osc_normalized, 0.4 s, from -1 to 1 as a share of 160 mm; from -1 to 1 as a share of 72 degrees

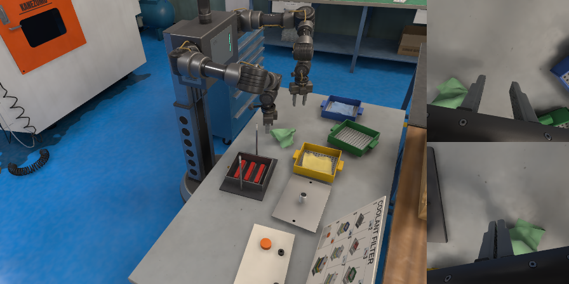R 429 -118 76, -1 0 -100, -39 92 0, 2. L 515 111 123, 0 0 -100, 85 53 0, 40. Base. Camera 874 -1262 1041, -43 63 -64, 86 50 -9

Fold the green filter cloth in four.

[-0.005, -0.011, 0.004, 0.000, 0.000, -0.005, 1.00, 0.008, -0.025, -0.005, -0.002, 0.000, 0.004, 0.27, 0.000, 0.000, 0.000]
